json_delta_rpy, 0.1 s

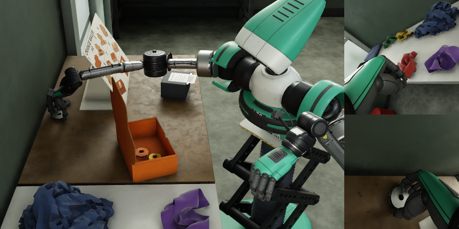R 620 -629 15, 0 1 -100, 23 -97 -1, 54, tips 15 11 125, 21 79 126, 4 80 125, -13 76 121, -27 77 109. L 516 301 205, 17 -3 -99, -97 17 -17, 0, tips 15 -44 124, 21 -54 126, 4 -50 125, -12 -51 122, -28 -53 109. Base. Camera 1242 797 1011, -54 -63 -56, -76 65 1

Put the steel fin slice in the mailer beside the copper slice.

{"right": {"position": {"x": -0.4, "y": -0.1, "z": 0.8}, "grip": 0.38, "thumb": {"thumb_x": 0.5, "thumb_y": 7.1, "thumb_z": -1.5}, "index": {"index_x": 0.0, "index_y": -3.6, "index_z": -0.5}, "middle": {"middle_x": -0.1, "middle_y": -1.9, "middle_z": -0.4}}}
